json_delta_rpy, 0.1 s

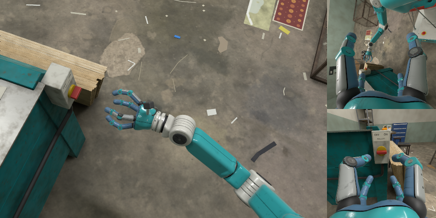R 666 -479 624, 100 5 0, 3 -68 -73, 64, tips 0 -39 123, 39 0 123, 0 39 123, -39 0 123. L 462 39 936, -35 -73 -59, -81 55 -20, 126, tips 0 73 123, 73 0 123, 0 -73 123, -73 0 123. Camera 452 -153 1508, 8 -39 -92, -92 -37 8

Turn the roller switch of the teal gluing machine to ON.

{"done": true}
